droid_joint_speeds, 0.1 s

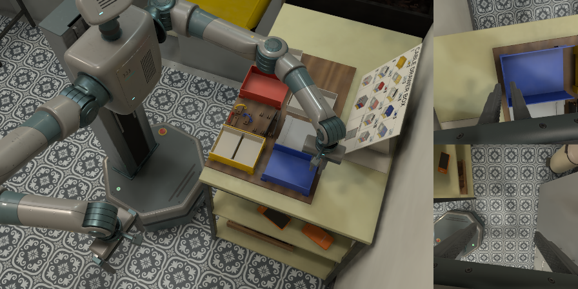R joints -7 114 10 114 113 -82 26, 442 -511 260, 0 0 -100, 0 -100 0, 128. L joints 89 6 -89 43 -91 90 -46, 793 80 104, -1 0 -100, -99 -15 1, 20. Torso joints 663. Base. Camera 881 -627 1439, -29 40 -87, 85 52 -4

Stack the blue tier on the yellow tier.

[0.00, 0.00, 0.00, -0.01, 0.00, 0.00, -0.01, 0.00, 0.00, -0.01, 0.00, -0.01, 0.00, 0.00, 0.00, 0.85, 0.000, 0.000, 0.000, 0.00]
